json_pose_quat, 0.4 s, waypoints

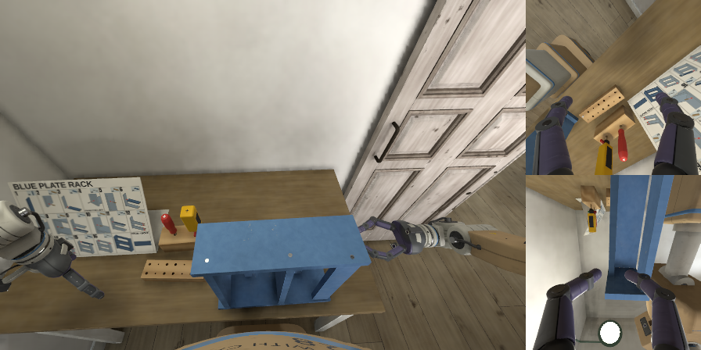R 332 -281 260, -2 100 0, -100 -2 0, 34, tips 0 -26 146, 0 25 146. L 271 425 249, -1 2 -100, 63 78 1, 126, tips 0 72 146, 0 -71 147. Base. Camera 93 -3 797, 66 -2 -75, -4 -100 0
{"right": {"position": [0.332, -0.281, 0.260], "rotation": [0.494, -0.505, 0.496, 0.505], "gripper": 0.034, "thumb": [0.000, -0.026, 0.146], "index": [0.000, 0.025, 0.146]}, "left": {"position": [0.271, 0.425, 0.249], "rotation": [0.005, -0.334, -0.943, -0.006], "gripper": 0.126, "thumb": [0.000, 0.072, 0.146], "index": [0.000, -0.071, 0.147]}, "base": [0.000, 0.000, 0.000]}

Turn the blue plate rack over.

{"right": {"position": [0.332, -0.281, 0.209], "rotation": [0.495, -0.504, 0.496, 0.505], "index": [0.000, 0.025, 0.147]}, "left": {"position": [0.271, 0.426, 0.197]}}
